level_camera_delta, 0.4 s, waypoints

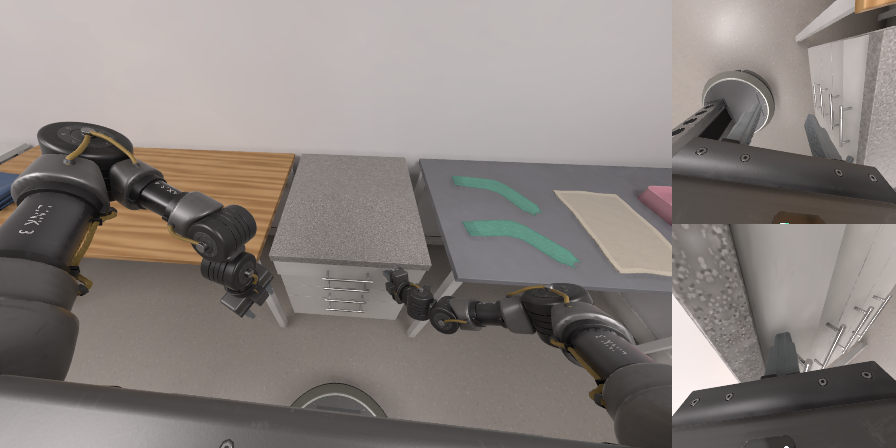R 195 767 434, -26 56 79, 17 83 -53, 0. L -200 577 243, 1 100 9, 50 -8 86, 61. Base. Head 5 48. Camera 828, 0 74 67, 100 0 0

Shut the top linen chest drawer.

R501501512500500500500 L500500501 B500500500 E501500
